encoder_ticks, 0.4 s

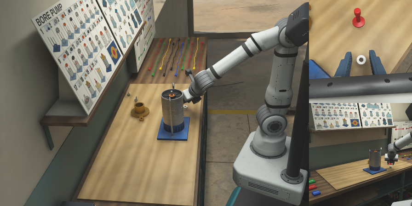R joints -28 -9 135 -52 41 -89, 447 76 54, 58 -28 -77, -44 -90 0, 35. Torso joints 280. Base. Camera -178 1280 871, 48 -71 -51, -86 -51 -9
1726,1940,3587,1452,2519,1036,35,280,0,0,2048

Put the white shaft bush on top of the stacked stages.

1726,1964,3611,1406,2491,1097,35,280,0,0,2048
